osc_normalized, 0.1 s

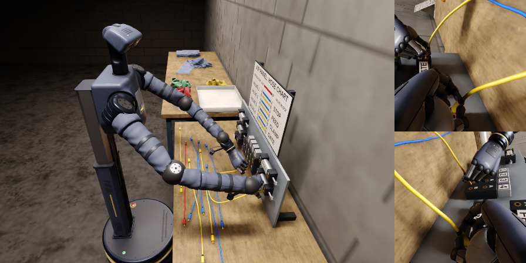R 686 -321 142, 58 2 -82, -3 100 0, 2, tips 18 34 106, 19 58 108, 6 46 62, -10 44 55, -22 42 51. L 670 -119 102, 65 0 -76, 0 100 0, 2, tips 17 -35 106, 18 -58 108, 7 -45 62, -10 -44 55, -23 -42 51. Base. Camera 320 -1067 989, 7 84 -54, 100 -7 1

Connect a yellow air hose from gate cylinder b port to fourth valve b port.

[0.002, 0.000, 0.010, 0.000, 0.018, 0.001, 1.00, 0.003, 0.015, -0.009, 0.004, -0.015, -0.010, 0.000, 0.000, 0.000, 0.000, 0.000, 0.000, 0.000, 0.000, 0.000, 0.000, 0.000, 0.000, 0.000, 0.000, 0.000, 1.00, 0.000, 0.000, 0.000, 0.000, 0.000, 0.000, 0.000, 0.000, 0.000, 0.000, 0.000, 0.000, 0.000, 0.000, 0.000, 0.000, 0.000, 0.000]
